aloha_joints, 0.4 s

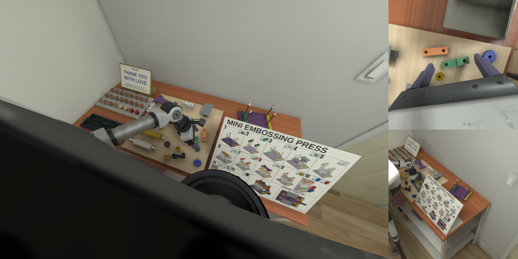R joints -106 92 102 133 79 60 43, 543 137 77, 18 -39 -90, -90 -43 0, 96. Torso joints 681. Base. Head 22 56. Camera 236 27 640, 52 21 -83, 37 -93 0
[-1.854, 1.605, 1.782, 2.325, 1.386, 1.056, 0.756, 0.87, 0.681, 0.000, 0.000, 0.000, 0.383, 0.978]

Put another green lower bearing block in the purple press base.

[-1.845, 1.580, 1.856, 2.318, 1.464, 1.020, 0.741, 0.87, 0.681, 0.000, 0.000, -0.001, 0.383, 0.978]
